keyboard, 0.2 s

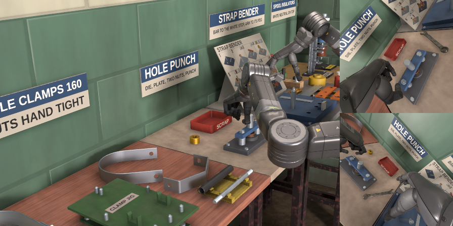R 407 400 1519, 0 100 0, -92 0 38, 96, tips 15 -12 123, 21 106 124, 4 106 125, -13 107 122, -28 104 102. L 222 509 1340, 0 100 0, 39 0 -92, 13, tips 17 -27 107, 17 -66 108, 6 -43 74, -10 -40 66, -21 -39 59. Base. Camera 606, -1 33 95, 100 4 0

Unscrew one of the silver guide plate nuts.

L> f8 x1
